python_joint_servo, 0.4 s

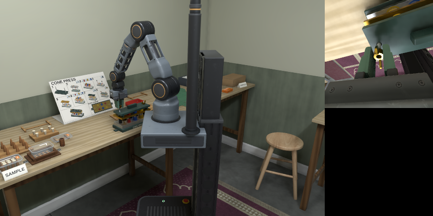R joints 37 21 126 0 32 15, 346 -217 160, 0 -1 -100, -79 -61 0, 18. Torso joints 547. Base. Camera 59 1339 733, 1 -93 -35, -100 -1 -1
arm.servo_j([0.647, 0.374, 2.206, -0.004, 0.555, 0.268])
arm.gripper.move(0.018)
torso.move(0.547)
base.move(0.000, 0.000, 0.000)

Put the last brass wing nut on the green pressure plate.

arm.servo_j([0.647, 0.402, 2.206, -0.004, 0.526, 0.268])
arm.gripper.move(0.000)
